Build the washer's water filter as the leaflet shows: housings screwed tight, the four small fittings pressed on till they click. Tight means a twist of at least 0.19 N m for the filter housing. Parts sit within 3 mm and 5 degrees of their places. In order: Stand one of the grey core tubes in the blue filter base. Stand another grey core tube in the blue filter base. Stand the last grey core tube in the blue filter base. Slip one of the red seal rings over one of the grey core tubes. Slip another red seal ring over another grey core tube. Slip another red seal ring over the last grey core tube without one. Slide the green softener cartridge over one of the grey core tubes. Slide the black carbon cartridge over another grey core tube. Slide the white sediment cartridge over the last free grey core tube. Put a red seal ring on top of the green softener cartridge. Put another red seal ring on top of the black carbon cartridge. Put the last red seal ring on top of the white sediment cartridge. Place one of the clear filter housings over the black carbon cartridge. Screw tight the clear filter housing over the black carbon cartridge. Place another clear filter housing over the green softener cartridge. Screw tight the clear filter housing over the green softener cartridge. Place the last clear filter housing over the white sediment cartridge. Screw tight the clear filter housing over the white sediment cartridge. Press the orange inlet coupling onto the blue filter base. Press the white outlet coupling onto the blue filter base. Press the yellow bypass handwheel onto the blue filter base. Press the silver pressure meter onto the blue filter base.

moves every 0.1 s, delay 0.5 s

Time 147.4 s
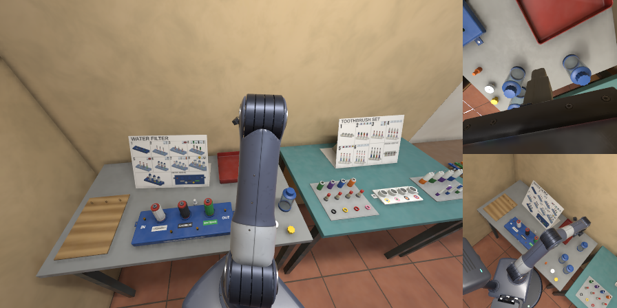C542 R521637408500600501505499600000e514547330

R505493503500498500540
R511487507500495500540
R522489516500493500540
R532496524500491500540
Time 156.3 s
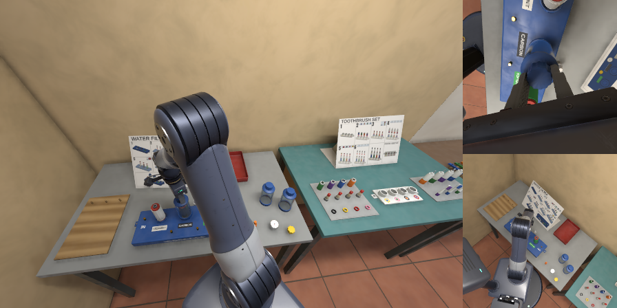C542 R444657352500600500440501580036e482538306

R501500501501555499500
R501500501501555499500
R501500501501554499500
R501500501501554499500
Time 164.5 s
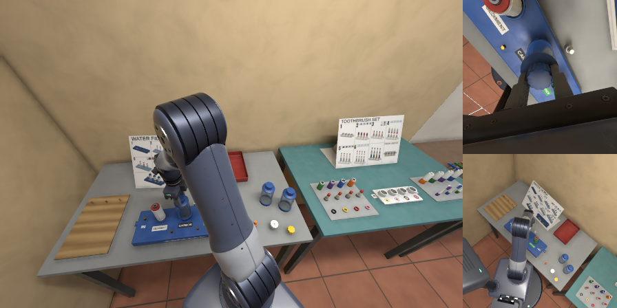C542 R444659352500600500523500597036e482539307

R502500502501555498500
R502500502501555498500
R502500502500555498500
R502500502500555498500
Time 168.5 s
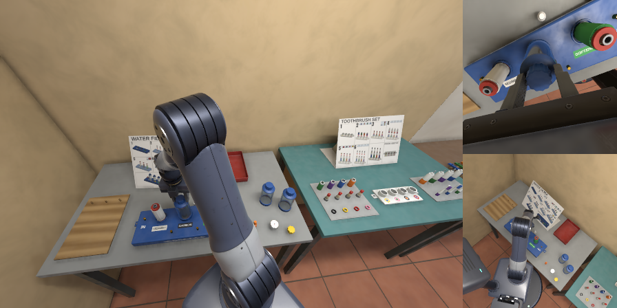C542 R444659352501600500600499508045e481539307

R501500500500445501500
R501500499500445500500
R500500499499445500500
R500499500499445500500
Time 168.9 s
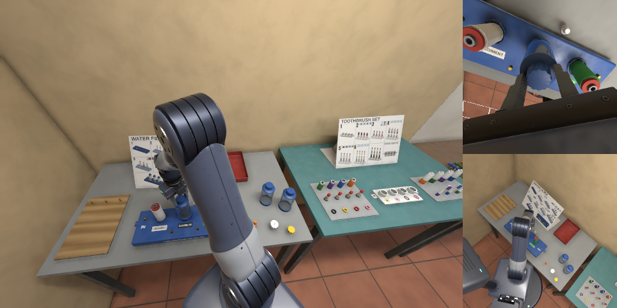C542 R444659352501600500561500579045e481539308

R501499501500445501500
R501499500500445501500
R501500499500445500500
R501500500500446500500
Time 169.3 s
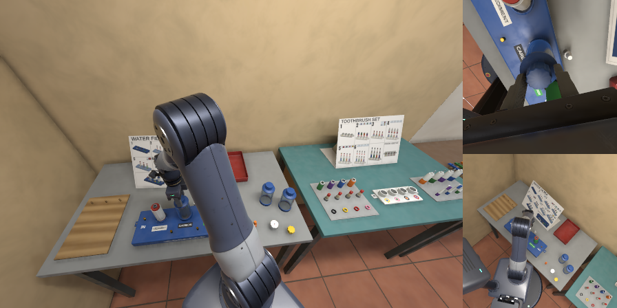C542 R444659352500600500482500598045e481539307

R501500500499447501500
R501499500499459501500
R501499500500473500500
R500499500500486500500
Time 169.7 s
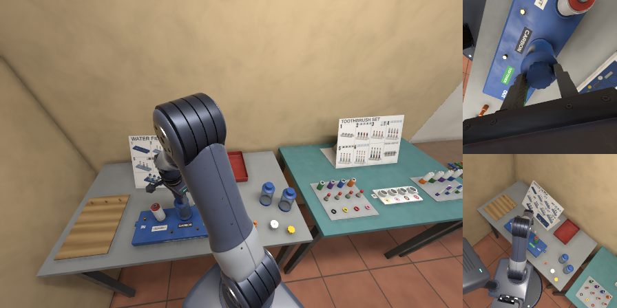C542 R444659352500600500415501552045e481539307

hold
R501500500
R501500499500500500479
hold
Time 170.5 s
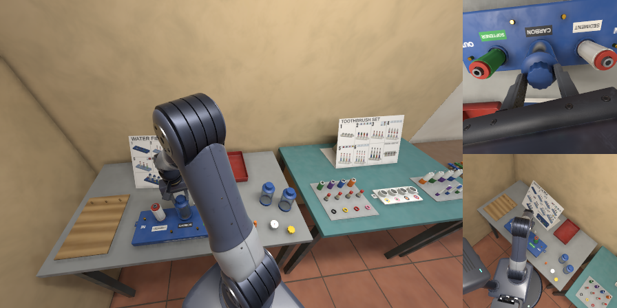C542 R444659352501600499405500468045e481539308

R502500500500544500500
R502500500500554500500
R502500500501556499500
R502500500501555499500
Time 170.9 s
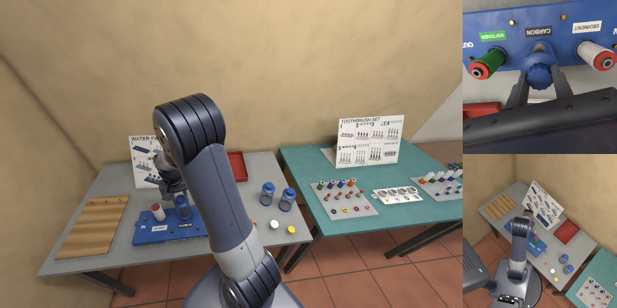C542 R444659351501600499405500468037e481539308

R502500500500555499500
R502500500500556499500
R502500500500555499500
R502500500500555498500
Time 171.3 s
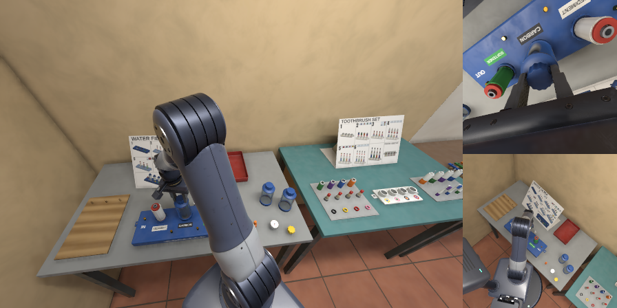C542 R444659351500600499403500523037e481539308

R502500500500555498500
R502500500500554499500
R502500500500555499500
R502500500500555499500
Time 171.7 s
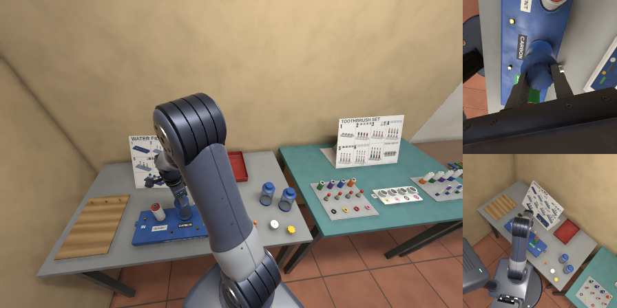C542 R444659351499600500452500588037e481539308

R502500500500555499500
R502500500500555499500
R502500500500554499500
R502500500500555499500
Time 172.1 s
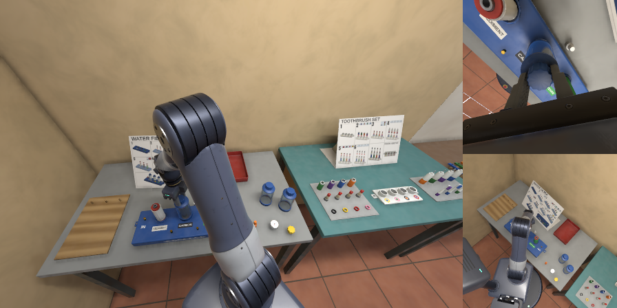C542 R444659351500600500533500595037e481539308

R502500500500556498500
R502500500500555498500
R502500500499555498500
R502500500499554498500
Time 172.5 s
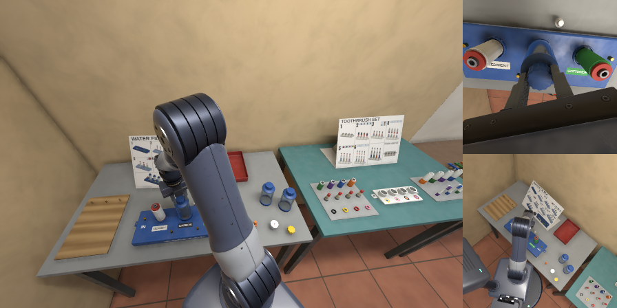C542 R444659351499600500592501539037e481539308

R502500500499554498500
R502500500499554498500
R502500500499555498500
R502500500499556498500
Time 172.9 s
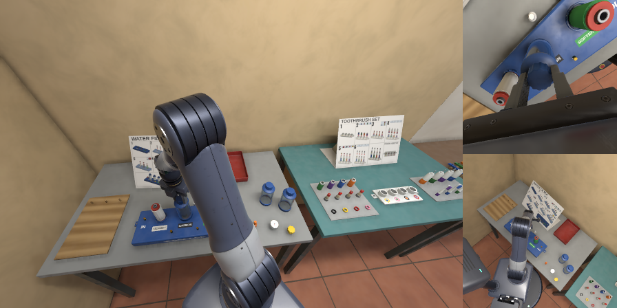C542 R443660351499600500590501457037e481539307

R502500500499553499500
R502500500499541499500
R502500500499527499514
R502499500499514499508
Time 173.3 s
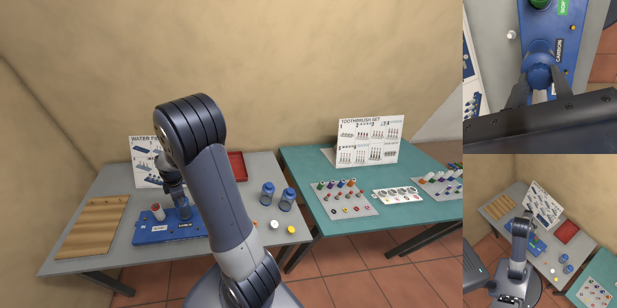C542 R444660352499600500530501405036e481539308

hold
R501500500
hold
hold
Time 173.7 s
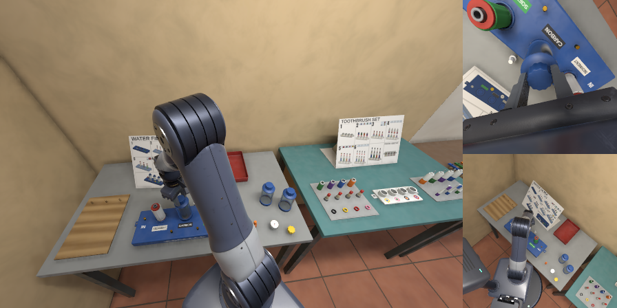C542 R444660352500600500457500410036e481539308

hold
R500499500500478501500
R500499500500456501500
R501500500500449500500
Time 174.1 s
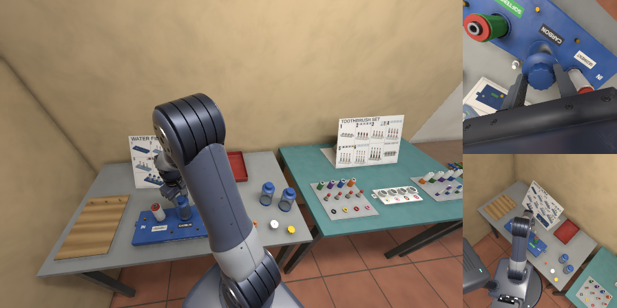C542 R444660352501600500446500416044e481539308

R501500499500450500500
R501499499499449501500
R501499500499449501500
R501500500500448500500
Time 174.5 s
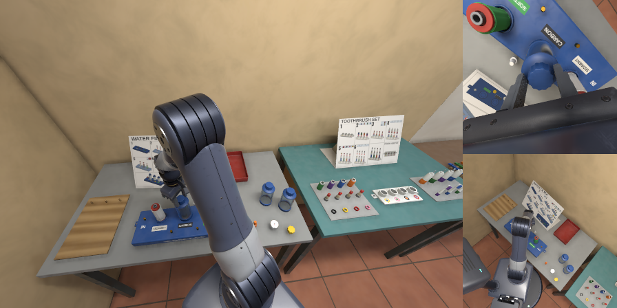C542 R444660352500600500467500406044e481539308

R501500500500448500500
R501499500499449501500
R501499500499449501500
R500500500500449500500
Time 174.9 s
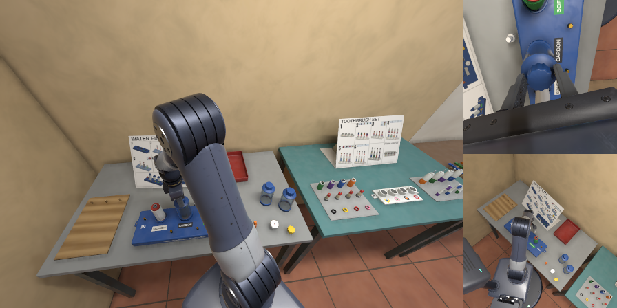C542 R444660351500600499542499409044e481539308

R500500499500449500500
R501500499500449501500
R501499500499449501500
R501499500499449500500
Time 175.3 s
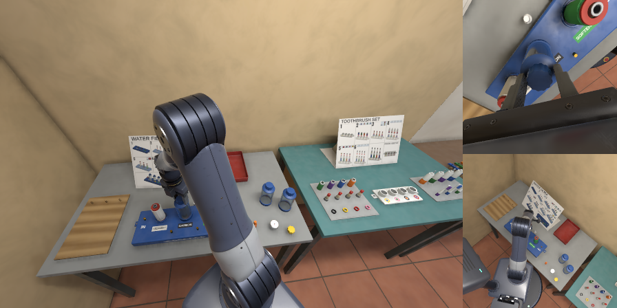C542 R444660352500600499594500466044e481539308

R501500500500448500500
R501500500500449501500
R501499500500451501500
R501499500500461500500
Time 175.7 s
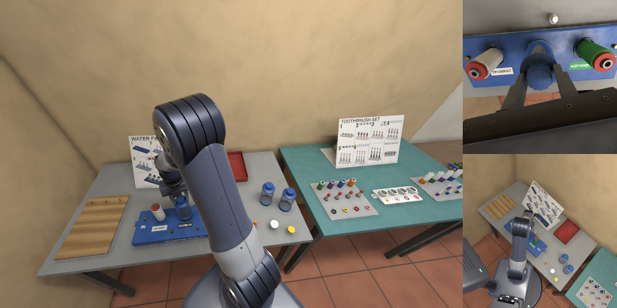C542 R444660351500600500591500541044e481539308

R501500499500473500500
R500500500500486500500
hold
hold
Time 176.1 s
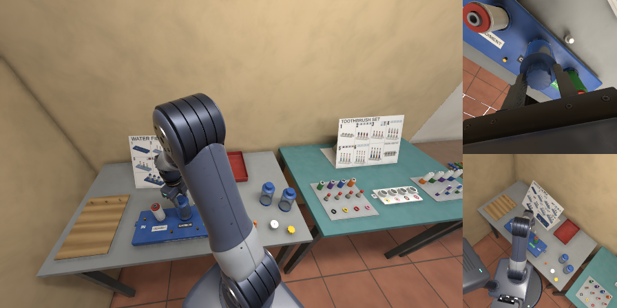C542 R444660352500600500536500593044e481539308

R501499499500500500486
hold
hold
hold
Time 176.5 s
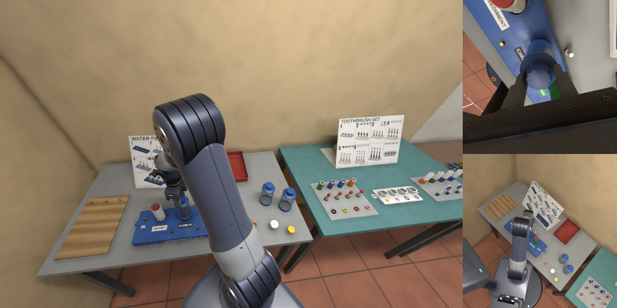C542 R444660352500600500502500600044e481539308

R501500500500504500500
R501500500500523500500
R501500500500544500500
R501500501501553500500
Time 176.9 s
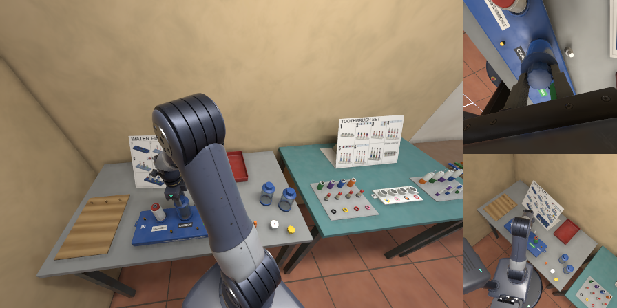C542 R444660351501600500502500600037e481539308

R501500501501554499500
R501500501501554499500
R501500501501553499500
R501500501501554499500
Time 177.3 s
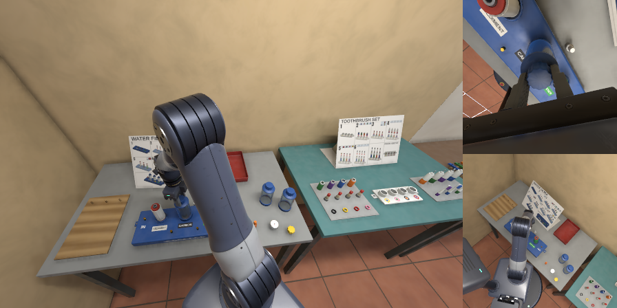C542 R444660351500600499526500596037e481539308

R502500501501555499500
R502500501501554498500
R502500501501554498500
R502500501500554498500
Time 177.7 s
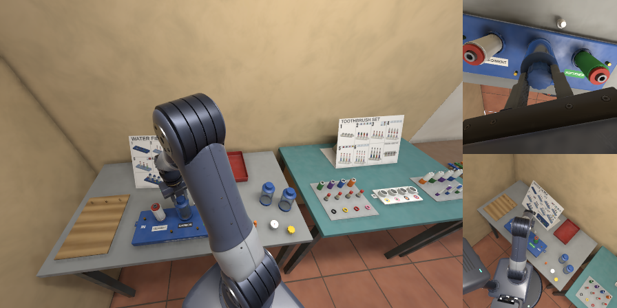C542 R444660351500600499588501547037e481539308

R502500501500554498500
R502500501500555498500
R503500501500553498500
R503500501500547498500
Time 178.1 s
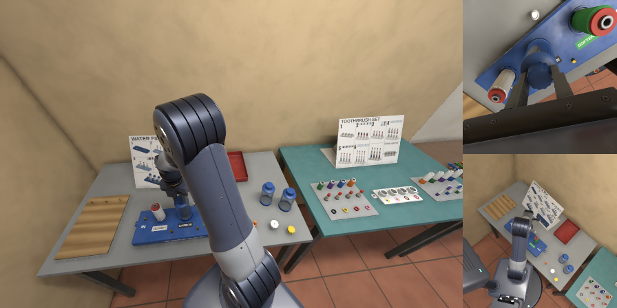C542 R443660351499600500594500467037e481539308

R503500501500539499500
R503500500500530499500
R503500500500524499500
R503500500500518499500
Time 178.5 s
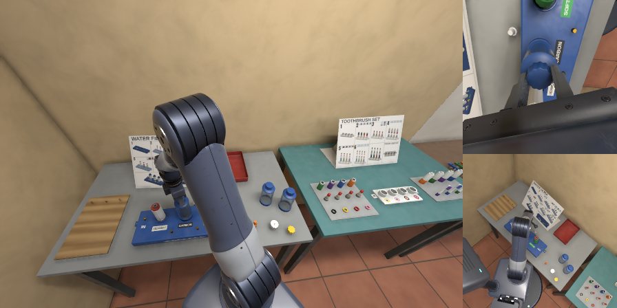C542 R443660351499600500539500408037e481539308

R503500500500512499500
R503500500500507499500
hold
hold
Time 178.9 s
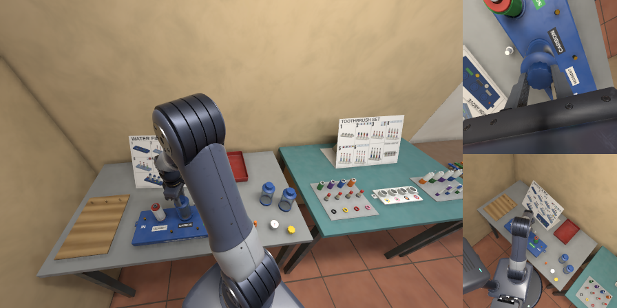C542 R443660351500600500486500401037e481539308

R501499500500500500500
hold
hold
hold
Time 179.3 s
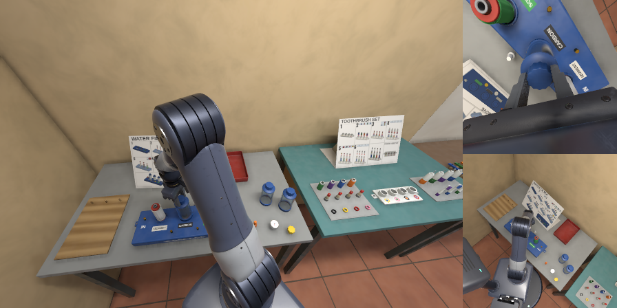C542 R443660351500600500471500404037e481539308

R501499500500500500514
R501499500500500500512
hold
R501500500
R501499500
R502491500
R503479500
R507467500500495499500
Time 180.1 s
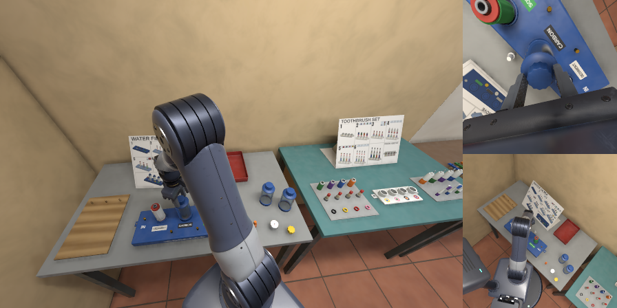C542 R443660351500600500471500404049e481539308

R514459501499488499506
R526460503499483500500
R538467505500481501500
R547475506500481500500
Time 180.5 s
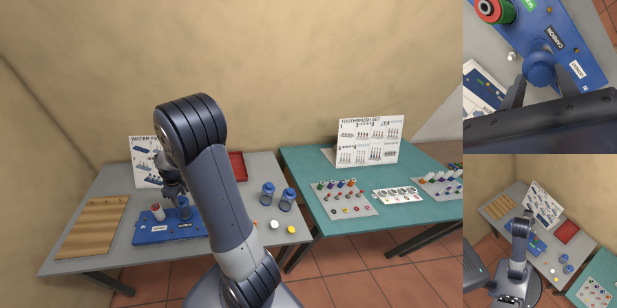C542 R444657352500600500471500404049e482538307

R550483506500481500500
R552489506500481500500
R553492506500481499500
R553495507500481499500
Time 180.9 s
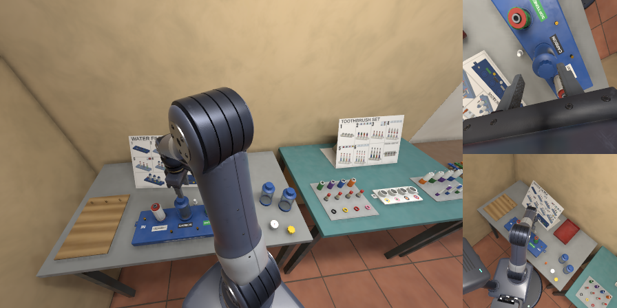C542 R452641353500600500490500400055e491533299

R554498507500481500500
R554501507500482500500
R554503507500481499500
R553505507500481499500
